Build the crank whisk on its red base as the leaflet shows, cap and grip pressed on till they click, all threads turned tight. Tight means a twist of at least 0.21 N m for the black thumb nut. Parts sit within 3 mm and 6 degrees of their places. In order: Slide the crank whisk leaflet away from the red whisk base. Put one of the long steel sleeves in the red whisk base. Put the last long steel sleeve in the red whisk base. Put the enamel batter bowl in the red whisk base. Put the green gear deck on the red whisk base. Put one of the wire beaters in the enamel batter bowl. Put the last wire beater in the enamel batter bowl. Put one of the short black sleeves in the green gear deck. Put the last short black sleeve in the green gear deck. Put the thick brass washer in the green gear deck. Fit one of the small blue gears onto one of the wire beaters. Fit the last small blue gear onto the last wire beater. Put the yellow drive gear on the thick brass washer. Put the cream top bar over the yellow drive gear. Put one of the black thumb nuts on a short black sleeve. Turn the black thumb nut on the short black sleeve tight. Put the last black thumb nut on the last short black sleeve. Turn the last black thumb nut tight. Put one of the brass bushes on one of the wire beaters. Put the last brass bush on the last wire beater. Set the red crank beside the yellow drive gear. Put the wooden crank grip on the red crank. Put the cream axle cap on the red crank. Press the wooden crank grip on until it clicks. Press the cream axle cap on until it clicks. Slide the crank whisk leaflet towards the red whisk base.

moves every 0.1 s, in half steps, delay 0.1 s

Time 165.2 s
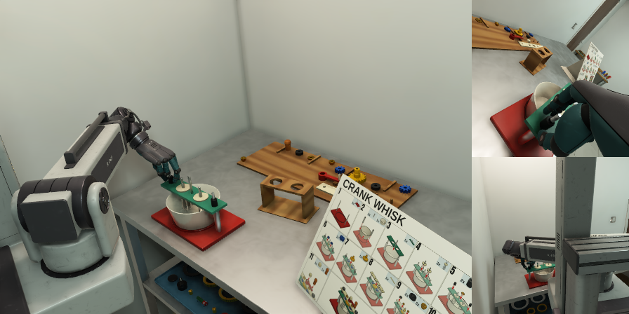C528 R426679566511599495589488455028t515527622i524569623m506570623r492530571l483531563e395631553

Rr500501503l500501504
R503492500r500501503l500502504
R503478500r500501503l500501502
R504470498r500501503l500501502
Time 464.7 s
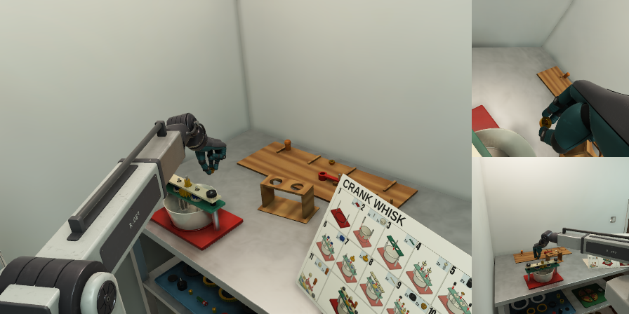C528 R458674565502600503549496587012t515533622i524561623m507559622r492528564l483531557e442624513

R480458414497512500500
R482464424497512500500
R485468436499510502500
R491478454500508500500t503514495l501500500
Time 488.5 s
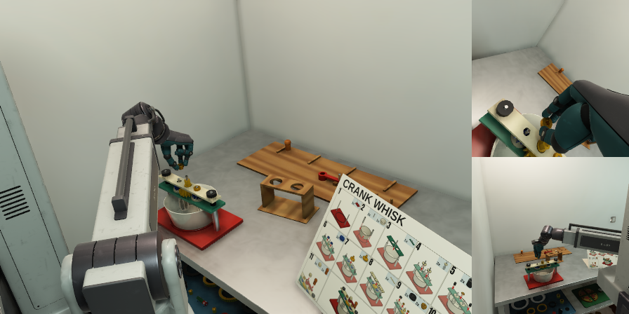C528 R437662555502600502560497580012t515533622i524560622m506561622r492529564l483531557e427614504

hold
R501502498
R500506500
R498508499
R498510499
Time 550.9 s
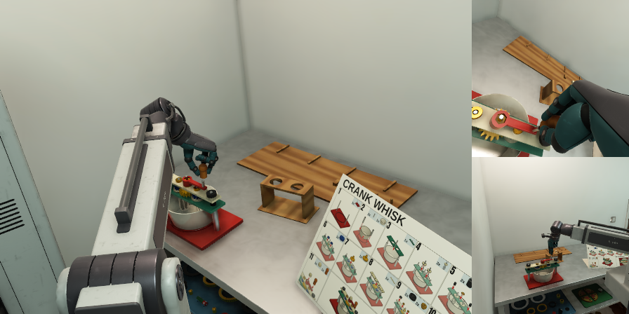C528 R456659537494600499583506555009t514535622i523555621m506563623r492529564l483531556e439610494

R500508503502500504500
hold
hold
R503500500
R503502503
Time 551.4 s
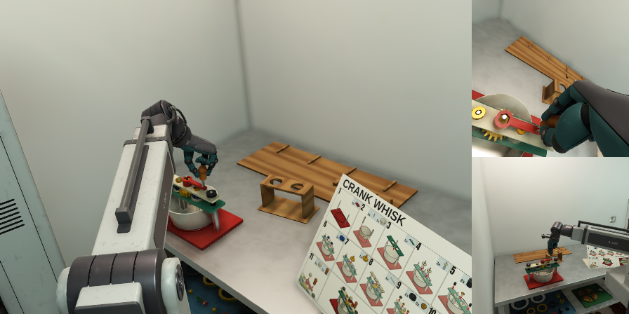C528 R455660537492600499583507555009t514535622i523555621m506563623r492529564l483531556e440611494

R503506503
R503508500501500498500
R503508500
R503508500
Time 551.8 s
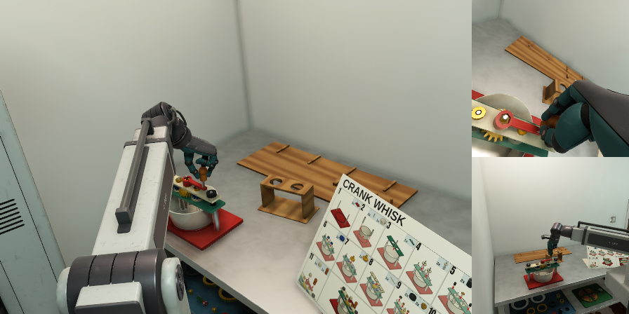C528 R455662538493600500583506556009t514535622i523555621m506562623r492529564l483531556e440612494

R503500500
hold
hold
hold
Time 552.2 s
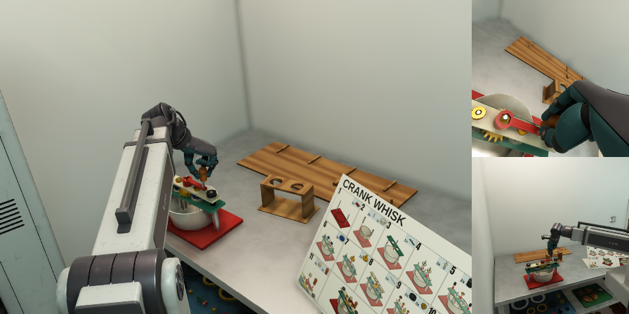C528 R455662538493600500583506556009t514534622i523555621m506562623r492529564l483531556e439613494

hold
hold
R506482499
R508466499
R513468497
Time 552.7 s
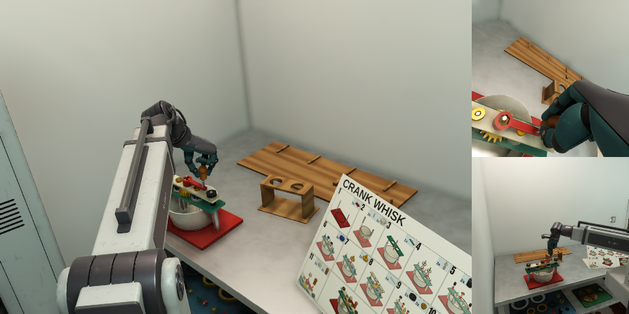C528 R456659538493600500583506555009t514534622i523555621m506562623r492529564l483531556e440612494

R514478499
R511488499
hold
hold
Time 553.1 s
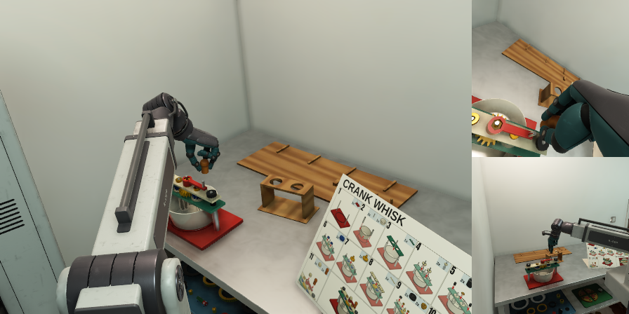C528 R458655538493600500583506555009t514534622i523555621m506562623r492529564l483531556e441608494

hold
R500502500
R500506500
R498508499
R498510499
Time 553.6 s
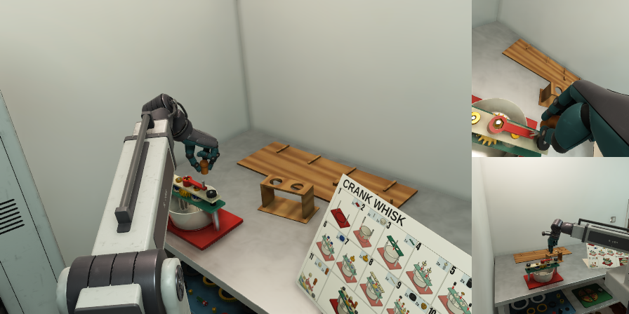C528 R457656538493600500583506555009t514534622i523555621m506562623r492529564l483531556e441608494

R498510499
R498510499
R498508499
R497508500
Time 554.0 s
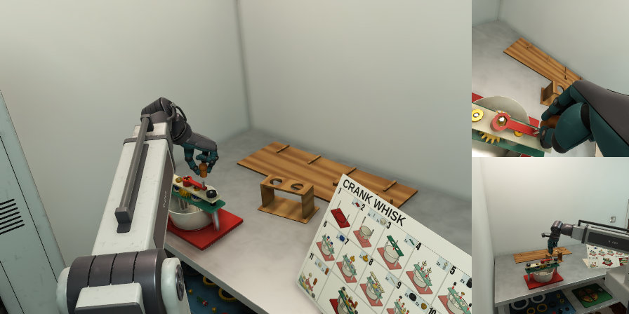C528 R456659538493600500583506555009t514534622i523555621m506562623r492529564l483531556e440610494

R497510500
hold
hold
hold
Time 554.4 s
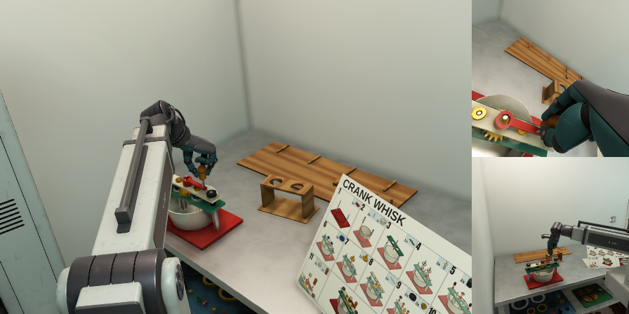C528 R455660538493600500583506555009t514534622i523555621m506562623r492529564l483531556e439611494

R503502500
R503504500
R504508498
R504508498
R503510500
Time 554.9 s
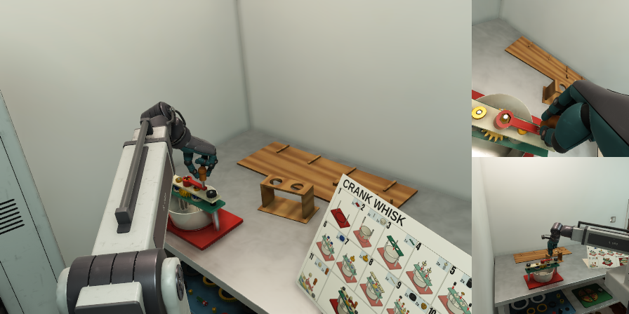C528 R455662537493600500583506555009t514534622i523555621m506562623r492529564l483531556e439612494

R503510500
R503498500t499513495i500499500m499487494
hold
hold
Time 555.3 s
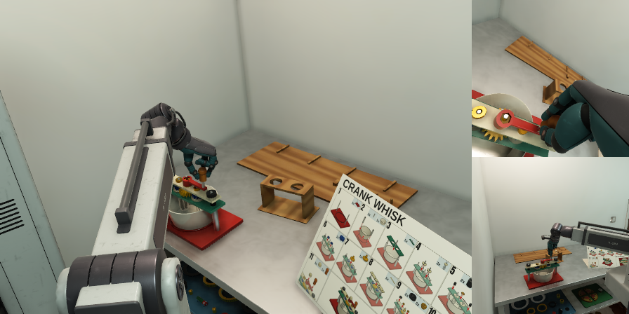C528 R455662538493600500583506555009t514534622i523555621m506562623r492529564l483531556e439613494

hold
hold
hold
hold
R506500499500492500500
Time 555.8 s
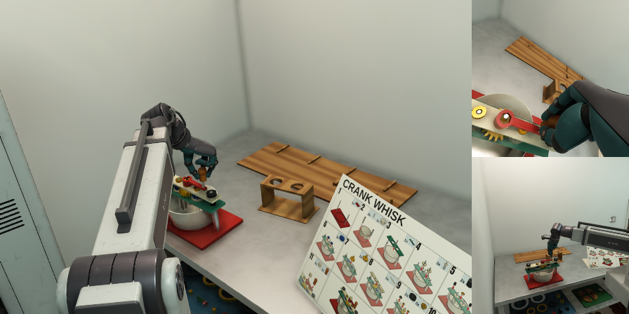C528 R455662538493600500583506555009t514534622i523555621m505562623r492529564l483531556e439613494

R506500499500482500500
R504500501500484500500
R502500501
R500500500500508500500
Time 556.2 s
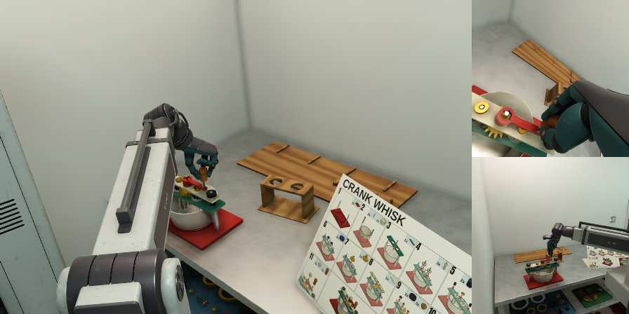C528 R455662538493600499578506563009t514534622i523555621m505562623r492529564l483531556e441613493

R501500498502520501500
R501500498502524501500
R501500498500524500500
R501500498500516500500
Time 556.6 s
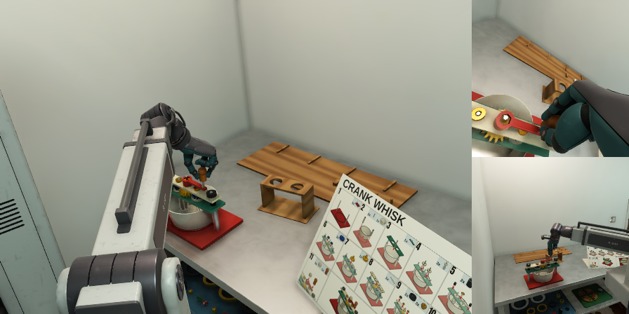C528 R455662538493600501585506552009t514534622i523555621m505562623r492529564l483531556e439613494

R503500497499504502500
R503500497499492502500
R504500498500482500500
R504500498500476500500
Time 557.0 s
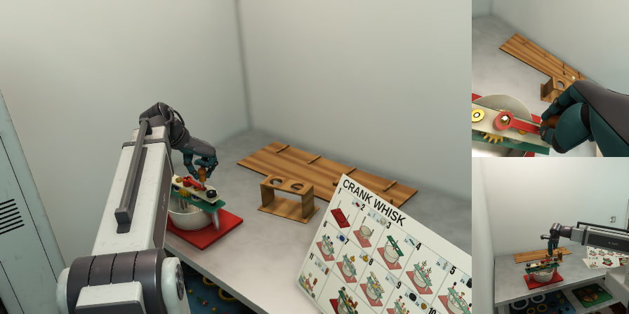C528 R455662537493600500586506551009t514534622i523555621m505562623r492529564l483531556e438613495

R504500498500476500500
R506502499500484500500
R507500501500496500500
R506500502500508500500
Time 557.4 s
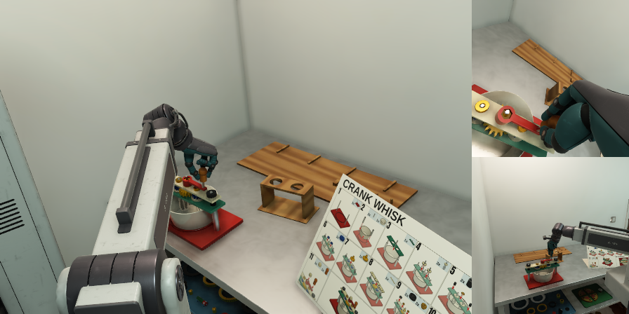C528 R455662537493600499578506563009t514534622i523555621m505562623r492529564l483531556e441613492

R504500501502518501500
R504500501502524501500
R502500501500524500500
R500500503500516500500
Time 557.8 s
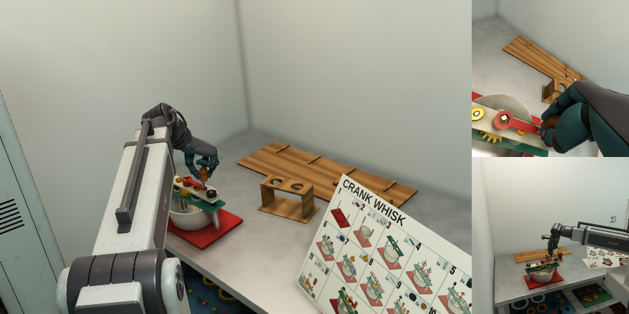C528 R456662538493600500585506552009t514534622i523555621m505562623r492529564l483531556e440613494

R499500502500504500500
R500500500500492500500
R503500497500482500500
R503502497500486500500
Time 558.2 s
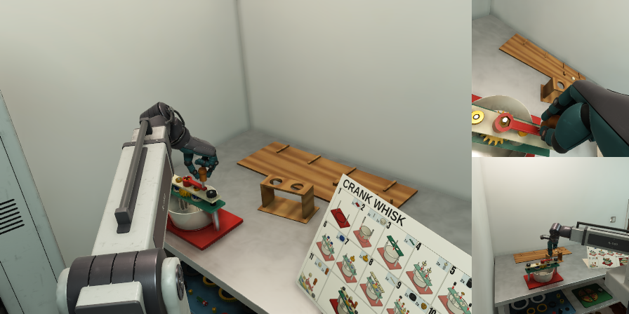C528 R455662538493600500586506551009t514534622i523555621m505562623r492529564l483531556e438613495

hold
R503506500
R503510500
R503498500
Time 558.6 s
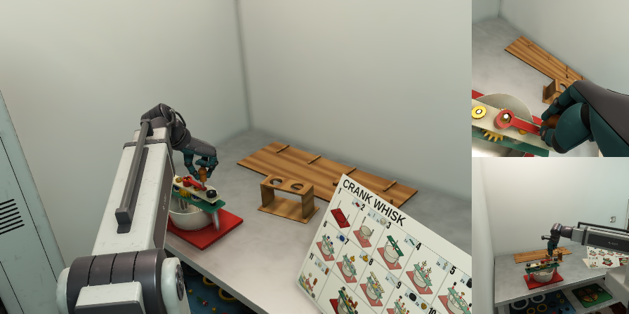C528 R455662538493600500583506555009t514534622i523555621m505562623r492529564l483531556e439613494

hold
hold
R504500498
hold
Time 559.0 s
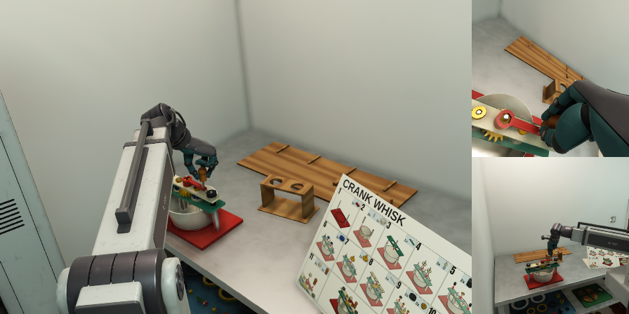C528 R455662538493600500583506555009t514534622i523555621m505562622r492529564l483531556e439613494

hold
R506484499
R508468499
R513466497
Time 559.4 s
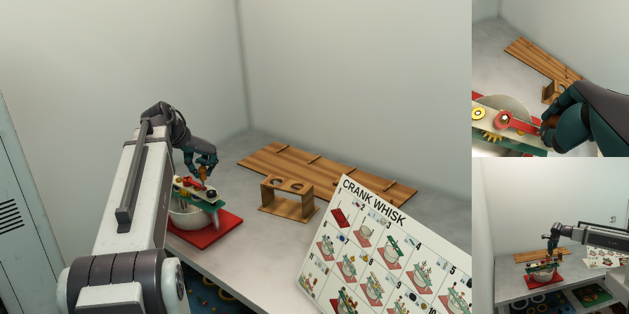C528 R456660538493600500583506555009t514534622i523555621m505562622r492529564l483531556e439612494

R514476499
R511488499
hold
hold
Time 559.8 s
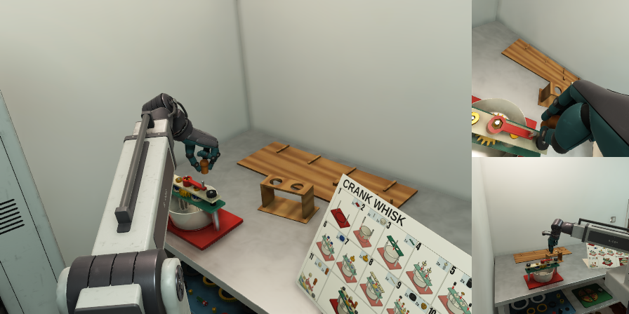C528 R457656537493600500583506555009t514534622i523555621m505562622r492529564l483531556e441608494

hold
R500502500
R498506499
R498508499
R498510499
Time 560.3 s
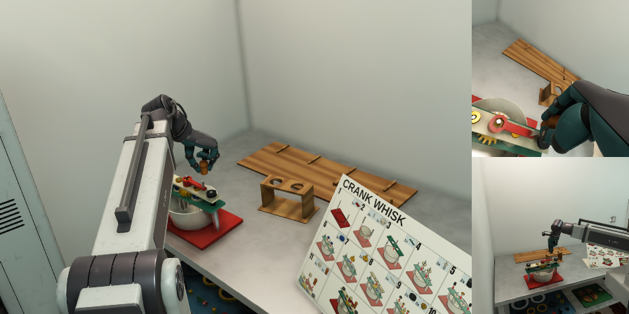C528 R457657537493600500583506555009t514534622i523555621m505562622r492529564l483531556e441608494

R498510499
R498508499
R497508500t498515495
R496510499
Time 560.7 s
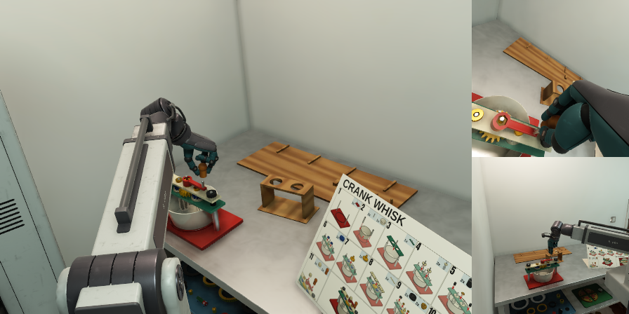C528 R456659537493600500583506555009t514534622i523555621m505562622r492529564l483531556e440610494

R498508499
R501504498
hold
hold
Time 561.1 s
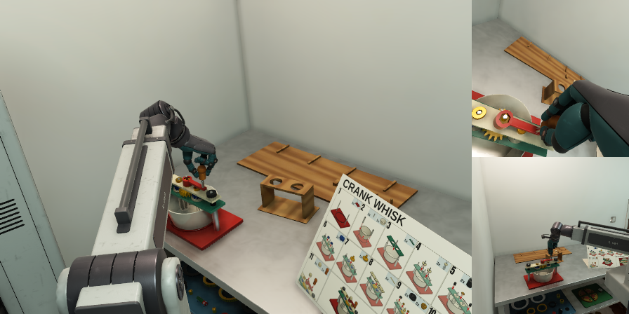C528 R455660537493600500583506555009t514534622i523554621m505562623r492529564l483531556e439611494

hold
R503502500
R503506500
R502508501
R502510501
R503510500
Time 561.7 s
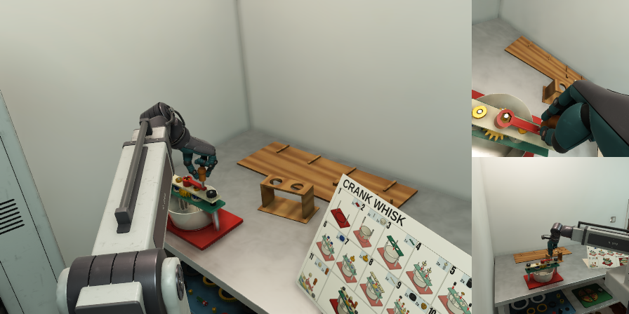C528 R455662537493600500583506555009t514534622i523554621m505562623r492529564l483531556e439612494

R503510500
R503498500
hold
hold
